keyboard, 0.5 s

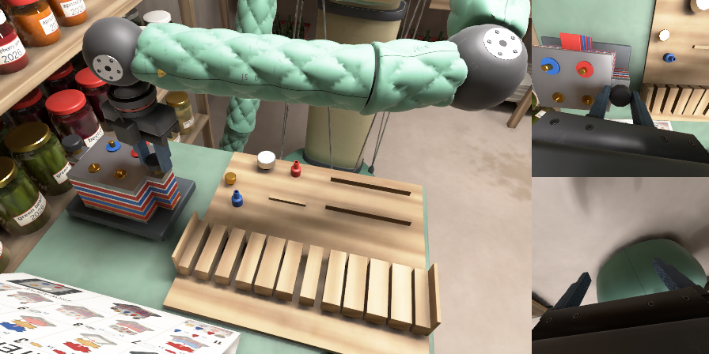R -107 1243 957, 45 87 20, -10 -18 98, 110. L -200 447 445, 0 100 0, 90 0 -43, 36. Base. Camera 1441, 0 74 67, 100 1 0

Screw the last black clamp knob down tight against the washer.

L> a1 f1 e59 x6
